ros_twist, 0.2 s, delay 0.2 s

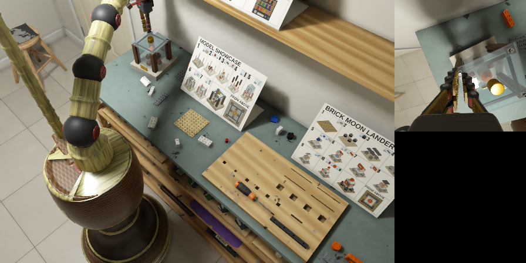R 642 527 189, 0 0 -100, -10 -99 0, 7. Base. Camera -55 -830 1298, 35 47 -81, 79 -61 -1

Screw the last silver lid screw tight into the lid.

twist: {linear: {x: 0.011, y: 0.011, z: 0.000}, angular: {x: 0.02, y: 0.01, z: -2.25}}
gripper: {position: 0.000}
cmd_vel: {linear: {x: 0.000, y: 0.000}, angular: {z: 0.00}}
